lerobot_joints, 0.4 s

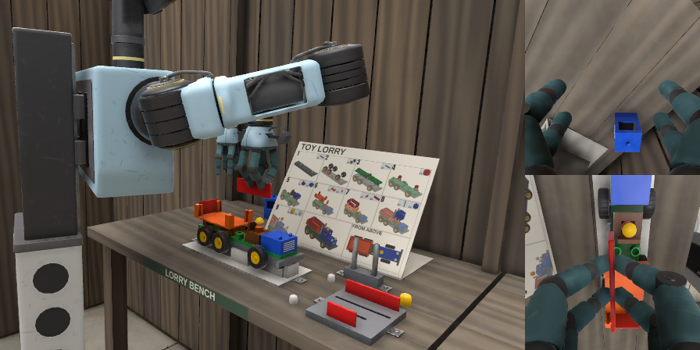R joints 107 27 -95 119 -75 86 74, 344 -34 192, 0 -2 -100, -96 -29 0, 0, tips 19 -8 130, 19 7 131, -19 7 130, -19 -7 131. L joints 82 74 -77 112 -90 96 92, 433 332 160, 0 0 -100, 58 81 0, 87, tips 18 52 131, 19 -52 131, -19 -51 131, -19 52 132. Torso joints 649. Base. Camera -141 -899 389, 49 85 -18, 87 -49 4
{"right_j1.pos": 107.3, "right_j2.pos": 26.9, "right_j3.pos": -95.1, "right_j4.pos": 118.8, "right_j5.pos": -75.3, "right_j6.pos": 86.0, "right_j7.pos": 73.6, "right_grip.pos": 0, "right_thumb_x.pos": 18.6, "right_thumb_y.pos": -7.6, "right_thumb_z.pos": 130.0, "right_index_x.pos": 18.6, "right_index_y.pos": 6.6, "right_index_z.pos": 130.8, "right_middle_x.pos": -18.6, "right_middle_y.pos": 7.1, "right_middle_z.pos": 130.4, "right_ring_x.pos": -18.6, "right_ring_y.pos": -7.3, "right_ring_z.pos": 130.6, "left_j1.pos": 81.9, "left_j2.pos": 73.9, "left_j3.pos": -76.5, "left_j4.pos": 111.6, "left_j5.pos": -90.1, "left_j6.pos": 96.0, "left_j7.pos": 91.7, "left_grip.pos": 78, "left_thumb_x.pos": 18.4, "left_thumb_y.pos": 51.8, "left_thumb_z.pos": 131.3, "left_index_x.pos": 18.6, "left_index_y.pos": -51.8, "left_index_z.pos": 131.4, "left_middle_x.pos": -18.6, "left_middle_y.pos": -51.2, "left_middle_z.pos": 131.4, "left_ring_x.pos": -18.6, "left_ring_y.pos": 51.6, "left_ring_z.pos": 131.7, "t1.pos": 649.0, "forward.pos": 0.0, "left.pos": 0.0, "turn_left.pos": 0.0}

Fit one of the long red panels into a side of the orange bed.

{"right_j1.pos": 104.9, "right_j2.pos": 10.6, "right_j3.pos": -97.3, "right_j4.pos": 109.6, "right_j5.pos": -77.6, "right_j6.pos": 81.1, "right_j7.pos": 80.2, "right_grip.pos": 0, "right_thumb_x.pos": 18.6, "right_thumb_y.pos": 16.2, "right_thumb_z.pos": 115.5, "right_index_x.pos": 18.6, "right_index_y.pos": -28.6, "right_index_z.pos": 103.3, "right_middle_x.pos": -18.6, "right_middle_y.pos": -28.1, "right_middle_z.pos": 103.9, "right_ring_x.pos": -18.6, "right_ring_y.pos": 28.0, "right_ring_z.pos": 104.0, "left_j1.pos": 81.9, "left_j2.pos": 73.9, "left_j3.pos": -76.5, "left_j4.pos": 111.6, "left_j5.pos": -90.1, "left_j6.pos": 96.0, "left_j7.pos": 91.8, "left_grip.pos": 78, "left_thumb_x.pos": 18.4, "left_thumb_y.pos": 51.6, "left_thumb_z.pos": 131.4, "left_index_x.pos": 18.6, "left_index_y.pos": -52.1, "left_index_z.pos": 131.3, "left_middle_x.pos": -18.6, "left_middle_y.pos": -51.5, "left_middle_z.pos": 131.4, "left_ring_x.pos": -18.6, "left_ring_y.pos": 52.0, "left_ring_z.pos": 131.6, "t1.pos": 649.3, "forward.pos": -0.1, "left.pos": -0.2, "turn_left.pos": 0.0}
